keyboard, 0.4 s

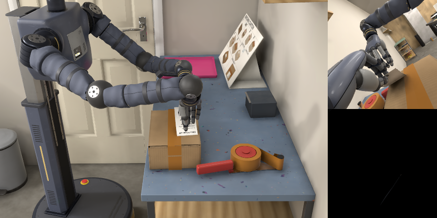R 48 717 1177, 0 100 -1, 2 1 100, 24, tips 15 27 125, 21 66 126, 4 66 125, -13 67 122, -28 69 109. L 51 715 1294, 3 72 -69, -3 69 72, 0, tips 15 -42 124, 24 -53 125, 6 -52 125, -10 -43 56, -22 -42 51. Base. Camera 889, -2 49 87, 100 4 0

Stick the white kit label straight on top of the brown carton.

R> a1 f30 w31 k2 x1 L> d1 f35 w18
